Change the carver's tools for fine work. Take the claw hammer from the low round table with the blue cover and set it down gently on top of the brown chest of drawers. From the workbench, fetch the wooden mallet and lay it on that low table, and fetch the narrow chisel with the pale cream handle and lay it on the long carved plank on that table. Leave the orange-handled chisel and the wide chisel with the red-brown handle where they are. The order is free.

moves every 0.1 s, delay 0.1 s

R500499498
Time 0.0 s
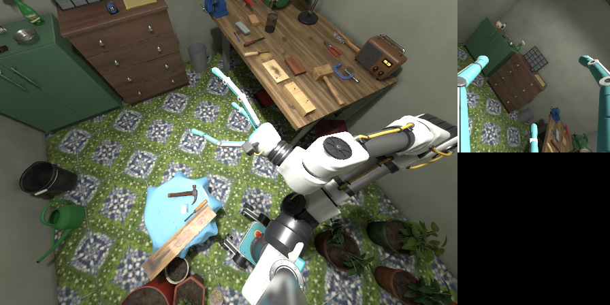C569 R493588320428507569564466569175t500404700i583548700m417548700e630589293 E447569

E510490
E535466
E565437
E585417
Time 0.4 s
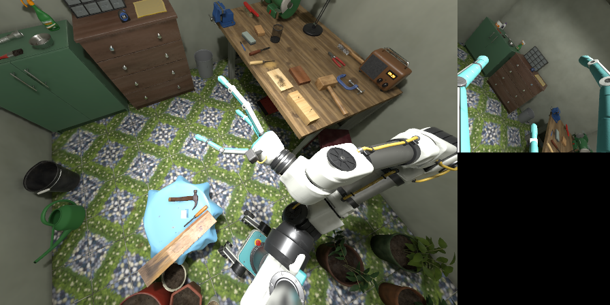C565 R498589319433507574568466565175t500404700i583548700m417548700e634590284 E450565

E584419
E560442
hold
hold
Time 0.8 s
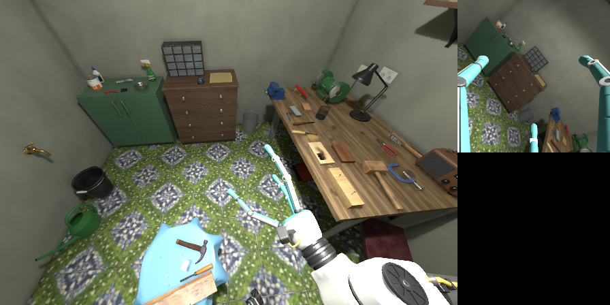C547 R525594311459507591585466541175t500404700i583548700m417548700e642595236 E468547

hold
hold
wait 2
R495507499499500500500t500502500i498499500m502499500
R490517501498499499500t500508500i493496500m507496500
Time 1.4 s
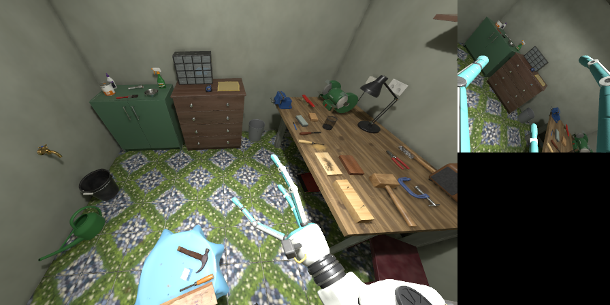C546 R527595310462507592586466539175t500404700i583548700m417548700e642596232 E470546

R482532503496498499500t500512500i490494500m510494500
R476543505494498498500t500511500i490495500m510495500
R472553506492497498500t500511500i491495500m509495500
R469557506491497497500t500511500i491495500m509495500
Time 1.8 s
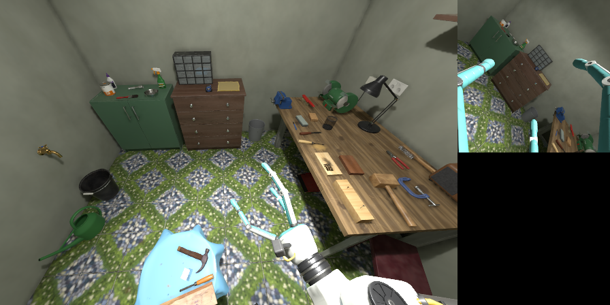C546 R522604311460511591585467541154t500417700i572542700m428542700e639592233 E470546

R468560507490496497500t500511500i491494500m509494500
R468560507489496496500t500511500i491494500m509494500e467483540
R468561507488495496500t500511500i490494500m509494500e467491550
R468561507487495496500t500511500i490495500m510495500e468501559
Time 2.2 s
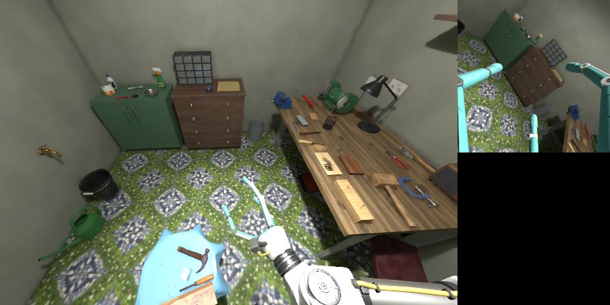C546 R512624314458522588582469548125t500432700i560534700m440534700e627583241 E470546

R469561506487495497500t500511500i490495500m510495500e468506560
R470561505487495497500t500511500i490494500m510495500e466508556
R471562503487495496500t500511500i490494500m510494500e468515558
R471562501486495496500t500510500i490494500m510494500e468519555
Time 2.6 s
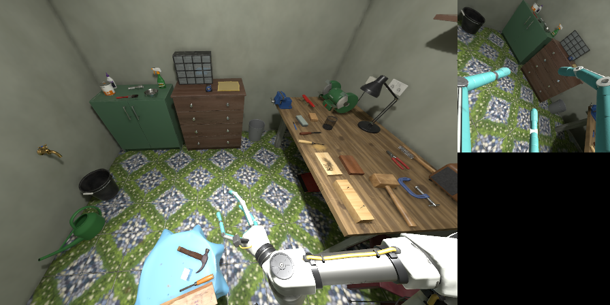C546 R502646316454536581578473556095t500447700i547527700m453528700e616582259 E470546

R473563499486495496500t500510499i488493499m512493499e471528557
R474563498486495496500t500501500i499499500m501499500e471528551
R476564495486495496500t500499500i501501500m499500500e473533550
R477564492486495496500m498501500e473535546
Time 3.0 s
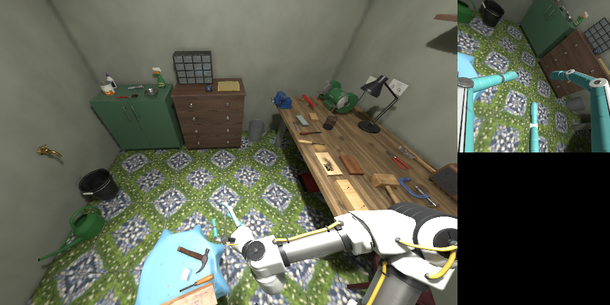C546 R493668316453551572574479564069t500458699i535520699m465521699e604588277 E470546

R479565490486495495500e474536543
R481565487486495495500e477541541
R484564485486495496500e478542536
R486565482486495496500e481545534
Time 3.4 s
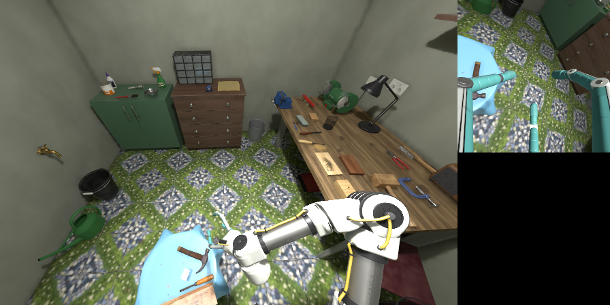C546 R486690312452564560569486571074t500456700i538522700m463521699e594598291 E470546

R488564479487495496500e482546531
R490564476487496496500e484553530
R492564474487496496500e486554527
R493564474488496496500e483551523
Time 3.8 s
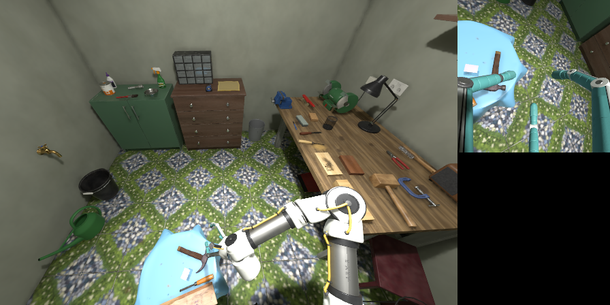C546 R481713305453575547565494576074t500456700i538522700m463521699e586613302 E470546

R492564474489496497500
R491564475490496497500
R490565476490497497500
R490565479491497497500
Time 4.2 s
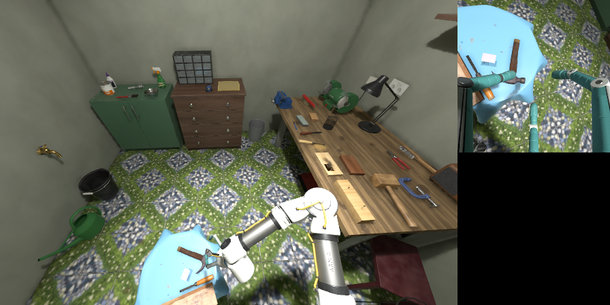C546 R479734296454582534562502579074t500456700i538522700m463521699e579628308 E470546

R488562484493498498500
R486557490495499498500
R486544496497499499500e479536503
R488531500e489529502
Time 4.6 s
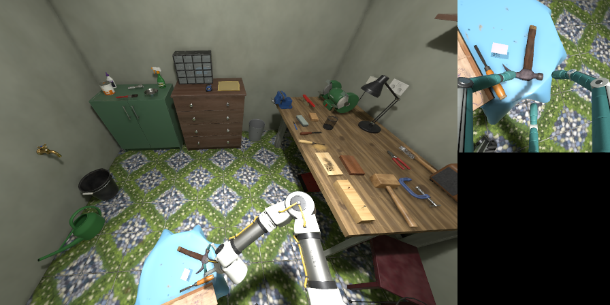C546 R476755290456586526560507580074t500456700i538522700m463521699e568641311 E470546

R493516501
R497507501
hold
hold
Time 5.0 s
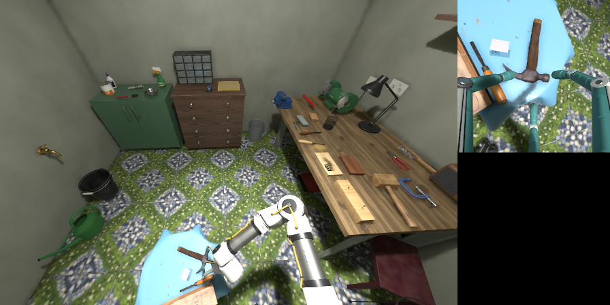C546 R473764290456587524560508580074t500456700i538522700m463521699e565648312 E470546

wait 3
R499498498
hold
hold
R500498499
R500498499
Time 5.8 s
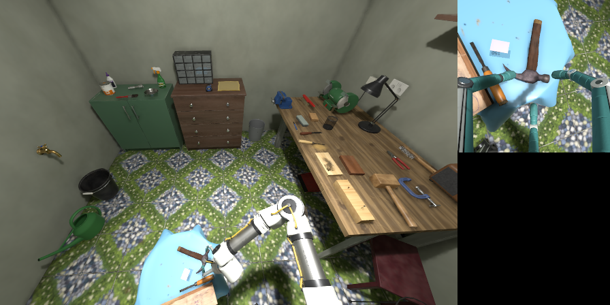C546 R473764290456587524560508580074t500456700i538522700m463521699e565648312 E470546

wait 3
R500498499
R500497499e502504503
Re503506505
Re503510507
Re504511509
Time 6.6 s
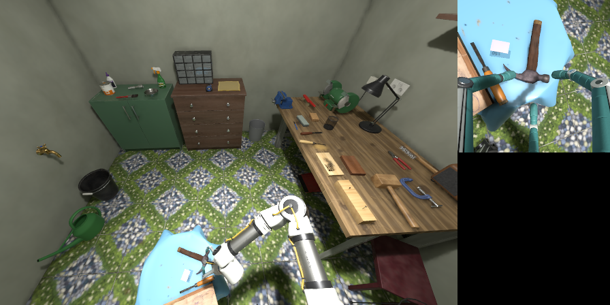C546 R474762288456587524560508580074t500456700i538522700m463521699e566647311 E470546

Re504512510
Re504514511
Re504515511
Re503515511
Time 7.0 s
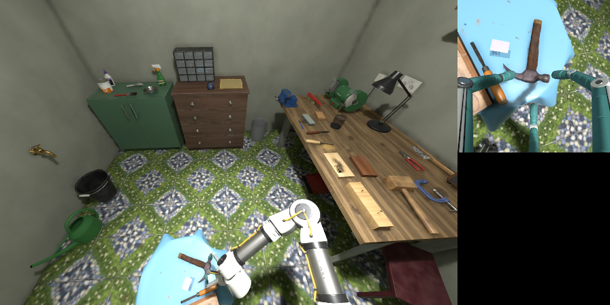C546 R480751277456587524560508580074t500456700i538522700m463521699e574640303 E470546

Re503515510
R499499499e503514509
Re503512507
R500500499
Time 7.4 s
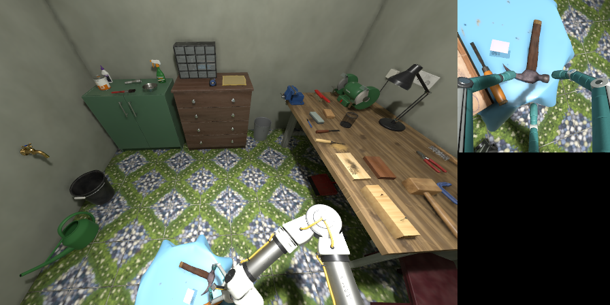C546 R488738264456587524560508580074t500456700i538522700m463521699e582631294 E470546

Re502508504
hold
hold
hold
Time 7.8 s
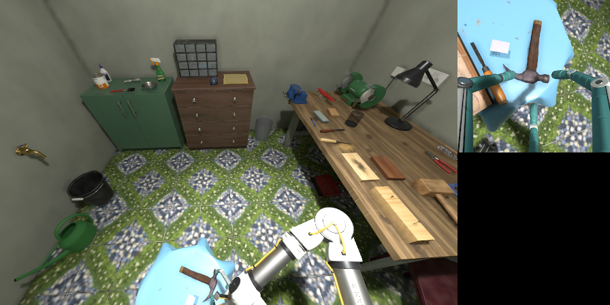C546 R491732259456587524560508580074t500456700i538522700m463521699e585628290 E470546

hold
hold
hold
R496506502498500498500
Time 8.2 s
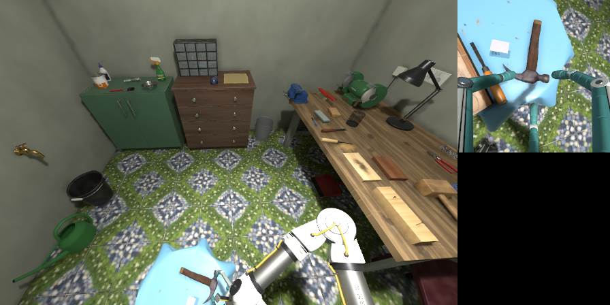C546 R491731258456587524560508580074t500456700i538522700m463521699e585627289 E470546

R493513505495500496500
R488523508490499493500
R486529509486499491500
R484532510483499489500
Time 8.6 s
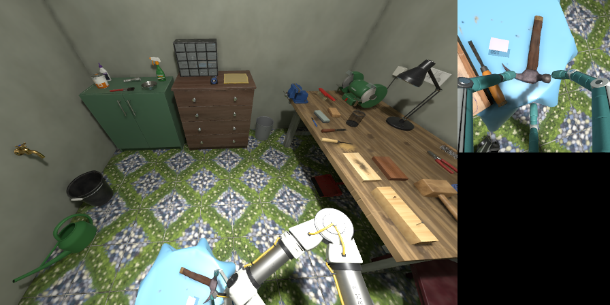C546 R490735260460589520560509580074t500456700i538522700m463521699e584628289 E470546

R484534510483499489500e484522502
R485532507487499492500e488531502
R489530503492499496500e495539501
R492524500496500498500e499537501
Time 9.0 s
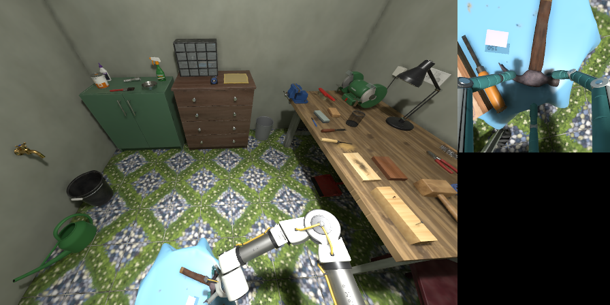C546 R485747262471596503561516578074t500456700i538522700m463521699e578634290 E470546

R494520499e501532500
R495516500500500500500e501527500
R496513499e501523499
R497508499e502517499
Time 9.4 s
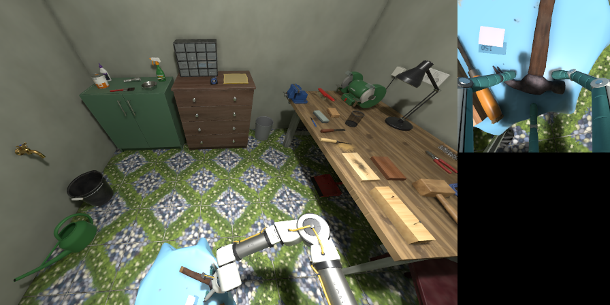C546 R483756263473596499561518577074t500456700i538522700m463521699e577645291 E470546

Re501511499
Rm499500502
hold
hold
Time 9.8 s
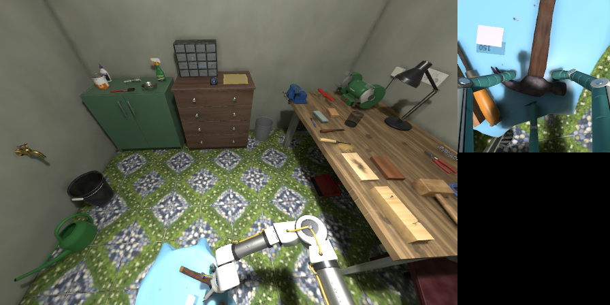C546 R482757264474596499561517578073t500456700i538522700m463521698e576648292 E470546

Rm498501503
hold
Rt500505500i496497500m503498502
R499505499
Rt500505500i496497500
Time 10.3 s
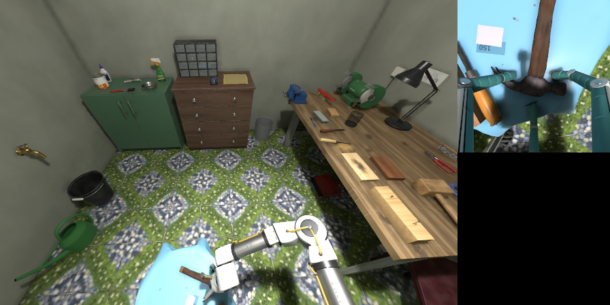C546 R482757264474597499561517578070t500459700i536521700m464521698e576648292 E470546

Rt500505500i496498500m503498502
Rt500505500i495498500m503498502
Rt500505500i495498500
Rt500505500i500501500
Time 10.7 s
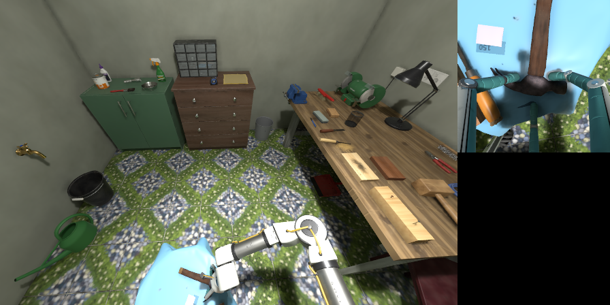C546 R482757264474597499561517578062t500465700i532518700m465521698e575648292 E470546

Rt500505500i501501500
Rt500506500m503498502
Rt500506500m499500502
Rt500502499i498499499m500499501
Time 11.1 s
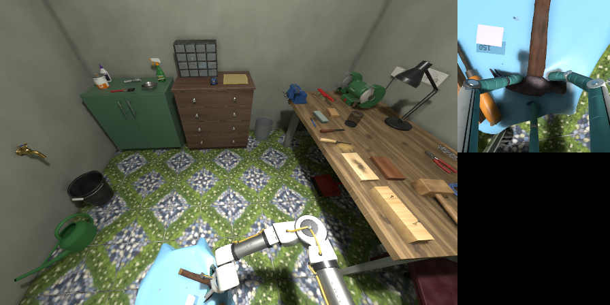C546 R482757264474597499561517578058t500470700i532519700m465521698e575648292 E470546

Rt500515496i480488495m518489498
Rt500529490i462478487m536478490
Rt500538485i453474479m547472482
Rt500536485i457474479m541476482
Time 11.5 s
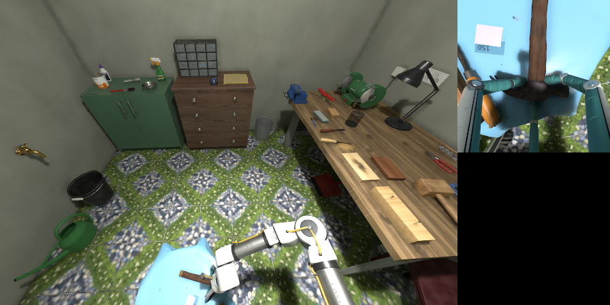C546 R482758263474596499561517578037t500479697i522514697m476515697e576648291 E470546

Ri457474480
Rt500535486
R499501499
hold
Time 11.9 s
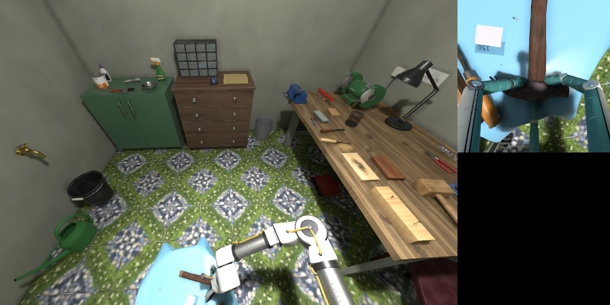C546 R482758263473596500561517578036t500480697i522514697m477515697e576648291 E470546

hold
hold
R500501499
hold
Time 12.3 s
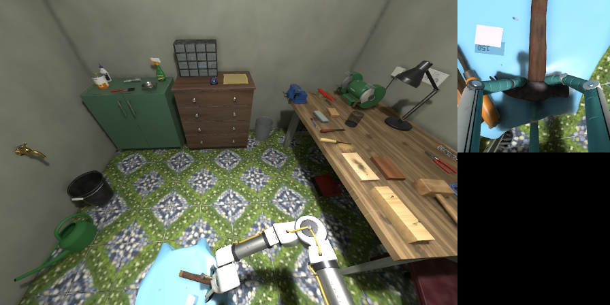C546 R482758263473596500561517578036t500480697i522514697m476515696e576649291 E470546

hold
hold
hold
hold
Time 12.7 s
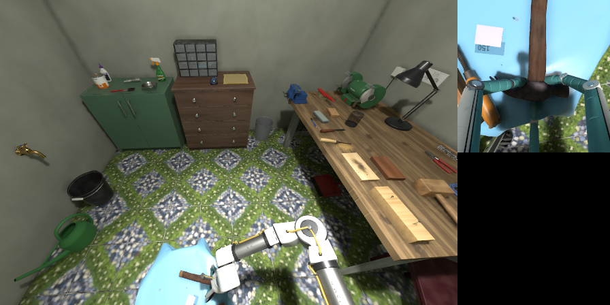C546 R482758263473596500561517578036t500480697i522514697m477515696e576648291 E470546

hold
hold
hold
hold
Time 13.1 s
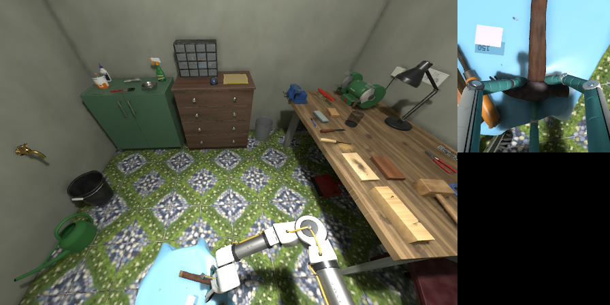C546 R482758263473596500561517578036t500480697i522514697m477515696e576649291 E470546

hold
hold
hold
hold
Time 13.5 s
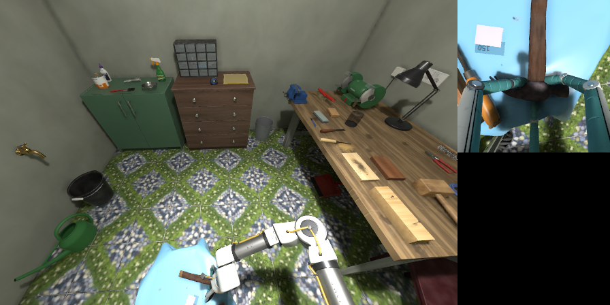C546 R482758263473596500561517578036t500480697i522514697m477515696e576649291 E470546

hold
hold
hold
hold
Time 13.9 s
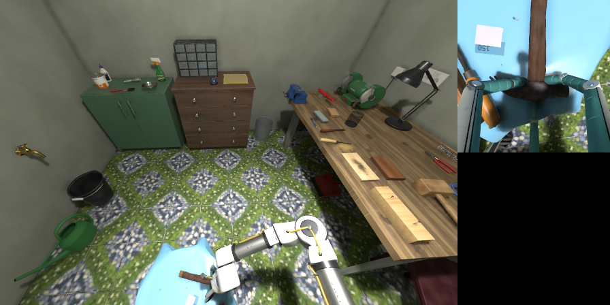C546 R482758263473596500561517578036t500480697i522514697m477515696e576649291 E470546

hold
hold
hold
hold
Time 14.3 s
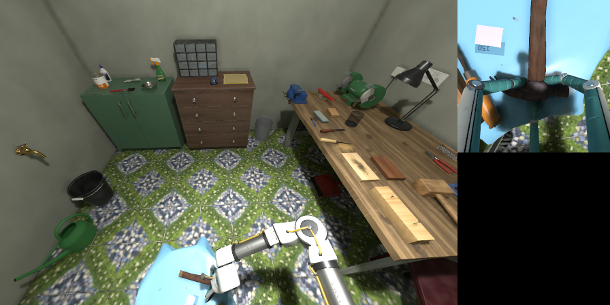C546 R482758263473596500561517578036t500480697i522514697m477515696e576649291 E470546

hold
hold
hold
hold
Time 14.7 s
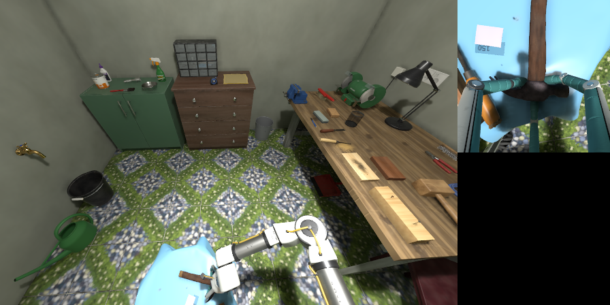C546 R482758263473596500561517578036t500480697i522513697m477515696e576649291 E470546

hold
E497502
E478515
E448537
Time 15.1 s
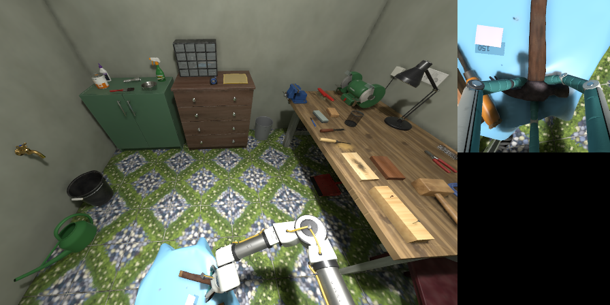C546 R481758263473596500560517578036t500480697i522513697m477515696e576648292 E470546

E415560
E396575
E396574
E419558
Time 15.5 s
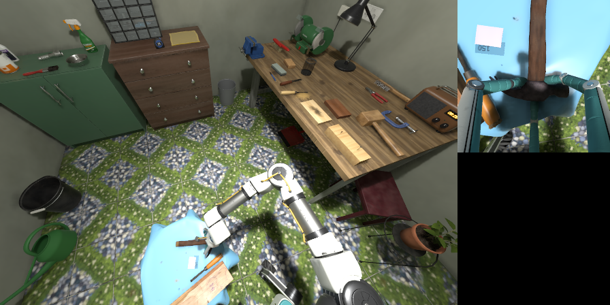C560 R472754259474596491532517593036t500480697i522513697m477515696e552644316 E451560

hold
hold
hold
hold
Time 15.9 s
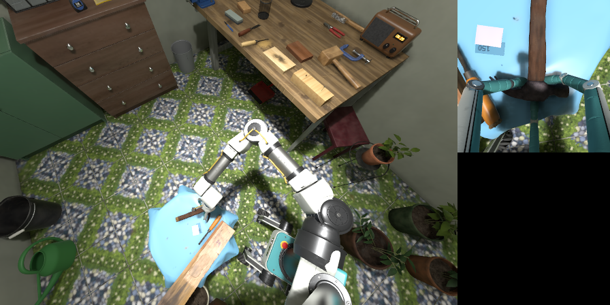C569 R467751254477596486511517598036t500480697i522513697m477515696e533642328 E438569

hold
hold
hold
hold
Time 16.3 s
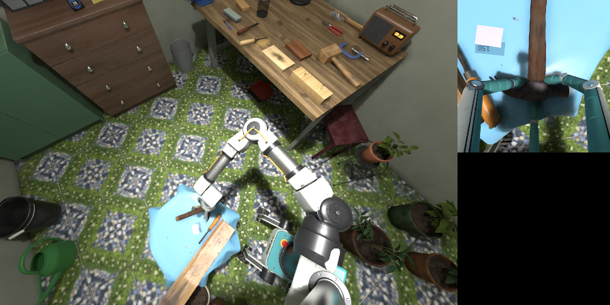C569 R467751254477596485511517598036t500480697i522513697m477515696e533642328 E438569

hold
hold
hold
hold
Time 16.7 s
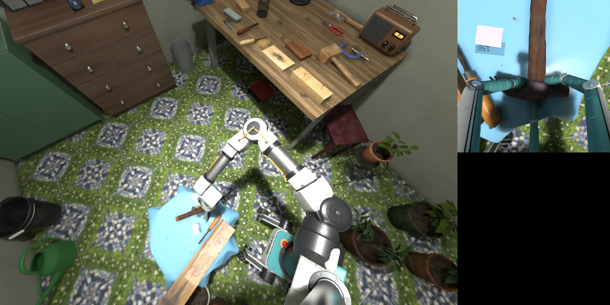C569 R467751254477596485511517598036t500480697i522513697m477515696e533642328 E438569

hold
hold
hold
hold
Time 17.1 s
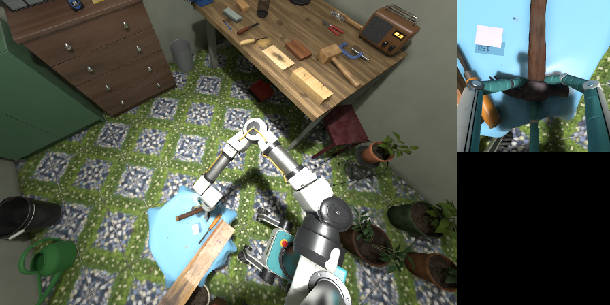C569 R467751254477596485511517598036t500480697i522513697m477515696e533642328 E438569

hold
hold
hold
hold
